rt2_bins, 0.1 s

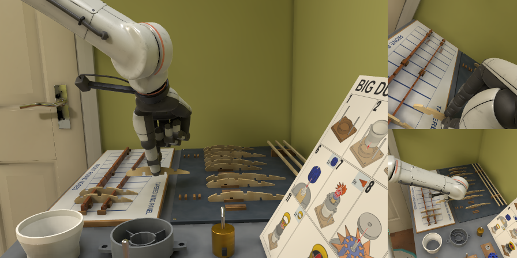R 562 114 64, 2 10 -99, 27 96 10, 0, tips 21 55 176, 23 76 178, 9 63 90, -14 60 80, -31 59 72. Base. Camera 535 -631 288, 15 97 -19, 99 -16 -3

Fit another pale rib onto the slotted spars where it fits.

0 114 139 128 128 128 128 255 128 128 128 128 128 128 128 128 128 128 128 128 128 128 128 128 128 128
